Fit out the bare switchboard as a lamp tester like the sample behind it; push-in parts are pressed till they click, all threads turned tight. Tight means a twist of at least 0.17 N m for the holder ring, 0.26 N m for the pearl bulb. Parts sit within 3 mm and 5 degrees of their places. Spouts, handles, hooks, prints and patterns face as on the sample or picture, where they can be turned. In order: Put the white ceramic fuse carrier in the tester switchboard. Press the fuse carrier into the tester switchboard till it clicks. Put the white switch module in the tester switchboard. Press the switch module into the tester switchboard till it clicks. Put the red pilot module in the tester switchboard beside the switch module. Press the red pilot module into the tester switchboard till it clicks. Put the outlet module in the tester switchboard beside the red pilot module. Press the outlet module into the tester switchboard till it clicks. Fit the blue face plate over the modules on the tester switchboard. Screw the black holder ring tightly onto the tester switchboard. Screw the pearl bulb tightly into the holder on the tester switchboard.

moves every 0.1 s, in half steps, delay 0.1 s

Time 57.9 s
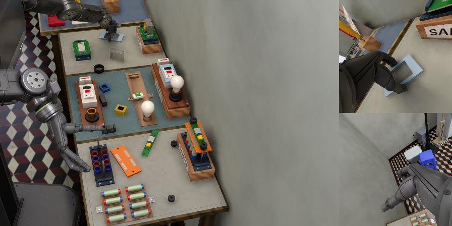C545 R467702419592539498480544412081t513490603i518589604m503590605r489590602l476588586e367655413 L448831709500600500482500402060t513497605i520426605m505424606r492466555l482467550e411744634

Lt500501500i500501500m500505500
Lm500505500
Lt500496500i500502500m500501499
Lt500485500i499507500m500504499r500500498l501500499
Lt501476498i499511499m500508498l501500498
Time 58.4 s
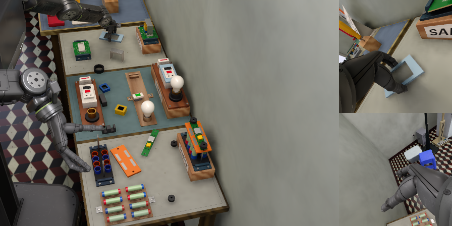C545 R467702419592539498480544412081t513490603i518589604m503590605r489590602l476588586e367655413 L448831709500600500482500402057t513498604i520428605m505429606r492466555l482467550e411744634

L499490504502502500500t501475497i499512499m500511498r500500497e473518500
L499472504502504498500i499513499m500512498l500500498
L498448502505508497500i499514499r500500498l500500498
L497416495509512496500r500500498
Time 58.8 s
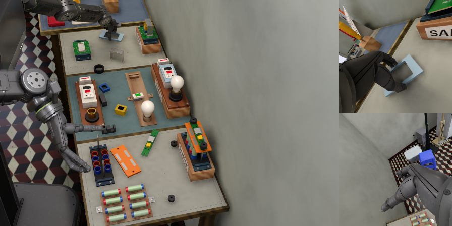C545 R467702419592539498480544412081t513490603i518589604m503590605r489590602l476588586e367655413 L449830710500600501481501402053t512495605i520429605m505428605r492466553l482467548e407747634

L496394483513518495500t502476497r500500498l501500498
L492394453516526493500
L487412417518530492500i499513499r500500498l500500498
L482444384518534492500
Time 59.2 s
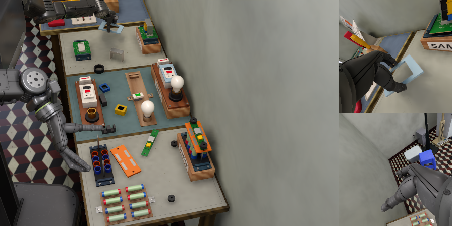C545 R467702419592539498480543412081t513490603i518589604m503590605r489590602l476588586e367655413 L448816708503600507473508404053t512495604i520429605m505429605r492466551l483467546e385752636

L478472364518534492500
L478488356518534492500r500499498l500499499
L477498352516534491500
L479500352516534491500
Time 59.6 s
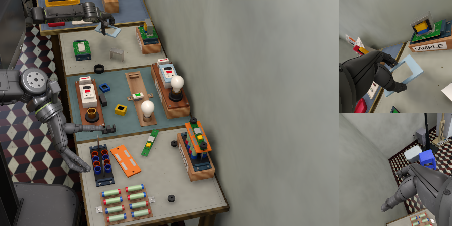C545 R467702419592539498480544412081t513490603i518589604m503590605r489590602l476588586e367655413 L446809689509598517456519412053t513495604i520429605m505429605r492466549l482467544e364756629

L479502352516536493500e416514424
L479500352516536493500r499499499l500499499e422510426
L479500352511536496500e429502431
L481500353504534501500e437492450
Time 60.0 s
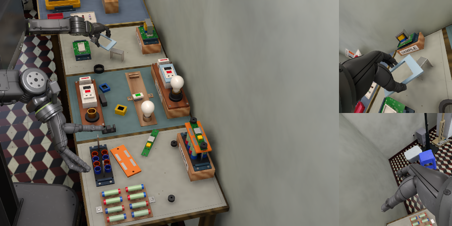C545 R467702419592539498480544412081t513490603i518589604m503590605r489590602l476588586e367655413 L443809665517596523441529424053t513495604i520429605m505429605r492465548l482466543e350759616

L483500353494534507500
L482502355489536512500
L482502355486536515500
L482502355486536515500e475482503
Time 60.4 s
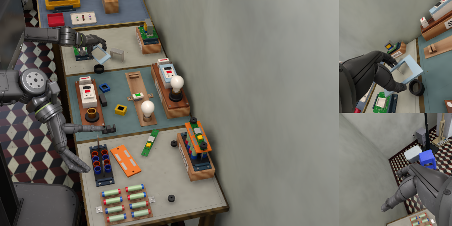C545 R467702419592539498480544412081t513490603i518589604m503590605r489590602l476588586e367655413 L440808641519596520428527437053t513495604i520429605m505429605r491465547l482465543e341758609

L482502355486536515500e483486504
L484502355484536515500e491490504
L484504357484536517500e499496504
L486514368486538519500e510502510
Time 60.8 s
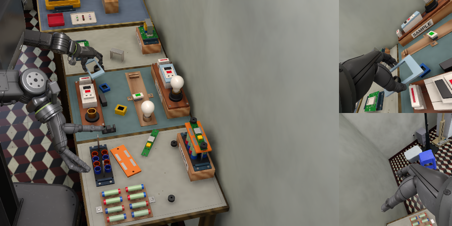C545 R467702419592539498480544412081t513490603i518589604m503590605r489590602l476588586e367655413 L437808618513599510415517451053t513495604i520429605m505429605r491465547l482465543e337755609

L488522387488538520500e519506518
L494528417490532518500e525506524
L495528446493526515500
L498520473
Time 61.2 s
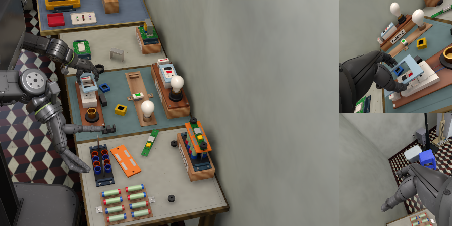C545 R467702419592539498480544412081t513490603i518589604m503590605r489590602l476588586e367655413 L434811598504600502405504468053t513495604i520429605m505429605r491465547l482465543e339756611

hold
hold
hold
hold
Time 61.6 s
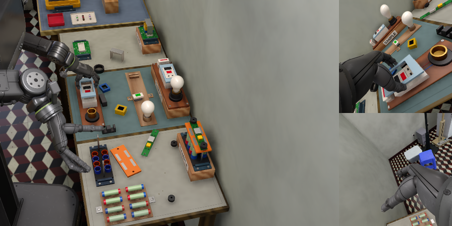C545 R467702419592539498480544412081t513490603i518589604m503590605r489590602l476588586e367655413 L434813594500600500403500474053t513495604i520429605m505429605r491465547l482465543e341756613

hold
hold
L502502502
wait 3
L500512500
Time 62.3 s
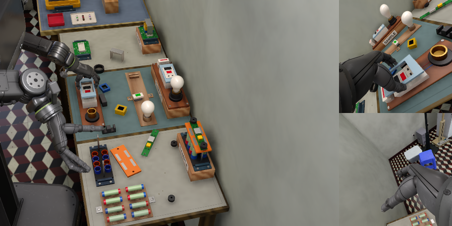C545 R467702419592539498480544412081t513490603i518589604m503590605r489590602l476588586e367655413 L434814595500600500403500474053t513495604i520429605m505429605r491465547l482465543e341756613

L500522500500498500500
L500528500
L502528502
L502526502
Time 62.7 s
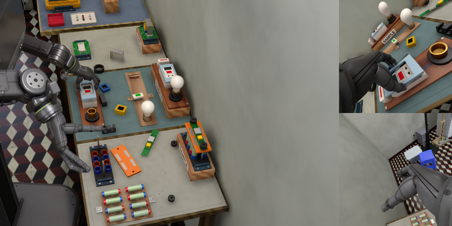C545 R467702419592539498480544412081t513490603i518589604m503590605r489590602l476588586e367655413 L434817594500600500404500473053t513495604i520429605m505429605r491465547l482465543e342757612

L500524502
L500516500
hold
hold
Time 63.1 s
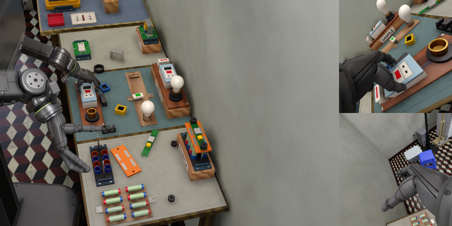C545 R467702419592539498480544412081t513490603i518589604m503590605r489590602l476588586e367655413 L434821595500600500404500473053t513495604i520429605m505429605r491465547l482465543e342758610

hold
L500500502t501481498i499510499m500508499r500499500
L500498502t500494500i500503500m500503500r500499500
Lt500501500i500499500m500499500r500501500
Lt500501500i500499500m500499500r500501500
Lt500501500i500498500m500498500
L498496502t500502500i500497500m500498500
L498484502t500503500i500496500m500496500
L498474502500502500500
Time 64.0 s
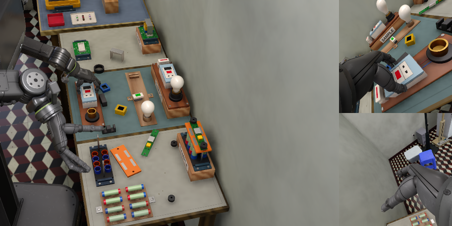C545 R467702419592539498480544412081t513490603i518589604m503590605r489590602l476588586e367655413 L434820595500600500404500473059t513498604i520427605m505426605r491465547l482465543e342758610

L498476500t500501500i500498500r500501503l500501501
L500484500t500499500l500502504
Lr500501506l500501503
Ll501501505
